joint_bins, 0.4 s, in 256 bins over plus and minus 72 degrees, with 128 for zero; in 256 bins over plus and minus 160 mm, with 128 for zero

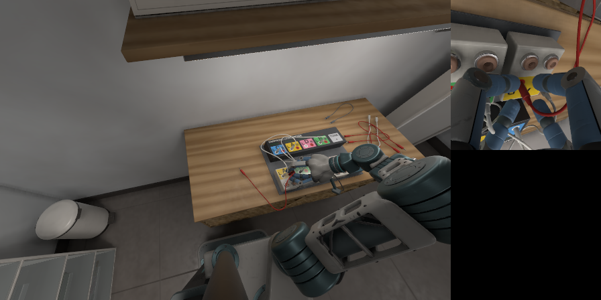R joints -65 42 28 112 -46 54 -93, 298 405 68, -51 25 -83, -72 40 56, 29, tips 0 -23 157, 25 0 157, 0 25 157, -25 0 157. Torso joints 520. Base. Head 78 60. Camera -46 228 695, 10 49 -87, 98 -21 0

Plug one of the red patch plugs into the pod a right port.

128 128 127 128 127 129 129 46 128 128 128 127 128 128 128 127 129 130 128 128 128 128 128 128 128 128
